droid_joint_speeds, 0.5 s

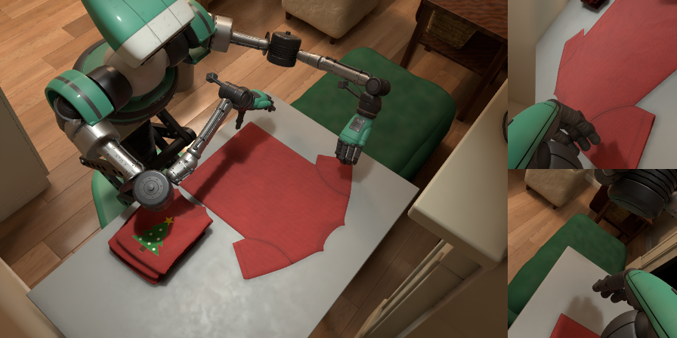R joints 91 9 -74 109 74 -70 10, 361 185 856, -4 2 -100, 7 100 2, 96, tips 15 -12 123, 21 106 124, 4 106 125, -13 107 122, -28 104 102. L joints 91 37 -52 51 98 -90 -85, 670 261 842, 16 -1 -99, 4 100 0, 31, tips 15 -24 124, 21 -70 125, 4 -70 125, -12 -70 122, -27 -73 109. Torso joints 126. Base. Camera 897 -595 1952, -31 47 -83, 79 61 5

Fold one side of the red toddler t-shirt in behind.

[0.03, -0.03, -0.04, 0.00, -0.03, -0.01, 0.01, 0.00, 0.000, 0.000, 0.000, 0.000, 0.000, 0.000, 0.000, 0.000, 0.000, 0.000, 0.000, 0.000, 0.000, 0.000, 0.000, 0.00, 0.00, 0.00, 0.00, 0.00, 0.00, 0.00, 0.68, 0.000, 0.000, 0.000, 0.000, 0.000, 0.000, 0.000, 0.000, 0.000, 0.000, 0.000, 0.000, 0.000, 0.000, 0.000, 0.000, 0.000, 0.000, 0.000]
